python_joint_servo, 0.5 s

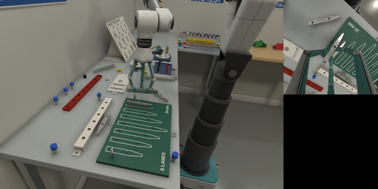R joints 87 12 -111 122 77 -75 14, 367 85 85, 0 -3 -100, -14 99 -3, 23, tips 0 -11 200, 17 12 200, -18 12 200. Torso joints 476. Base. Camera 251 732 473, 14 -83 -54, -98 -21 7
arm.servo_j([1.525, 0.209, -1.933, 2.126, 1.341, -1.317, 0.243])
arm.gripper.move(0.023)
arm.move_thumb(0.000, -0.011, 0.200)
arm.move_index(0.017, 0.012, 0.200)
arm.move_middle(-0.018, 0.012, 0.200)
torso.move(0.476)
base.move(0.000, 0.000, 0.000)

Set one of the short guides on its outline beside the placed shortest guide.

arm.servo_j([1.444, -0.006, -1.946, 1.923, 1.318, -1.309, 0.381])
arm.gripper.move(0.008)
arm.move_thumb(0.000, 0.008, 0.193)
arm.move_index(0.015, -0.002, 0.197)
arm.move_middle(-0.015, -0.003, 0.197)
